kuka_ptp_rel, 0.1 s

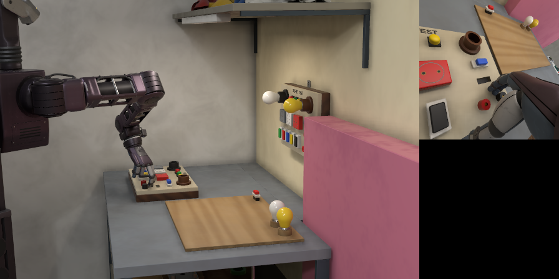R joints 93 14 -122 92 87 -82 168, 472 -47 58, 1 22 -98, 0 -98 -22, 71, tips 12 -3 104, 18 81 105, 5 80 104, -8 33 53, -18 34 47. Torso joints 713. Base. Camera -834 -1565 564, 72 67 -18, 68 -74 -2

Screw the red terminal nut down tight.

PTP_REL {A1 0.01, A2 -0.08, A3 0.02, A4 0.00, A5 0.03, A6 -0.05, A7 0.06}
GRIP(80.6)
SET_index({index_x 0.2, index_y 1.3, index_z -0.3})
SET_little({little_x 0.3, little_y -0.4, little_z 1.1})
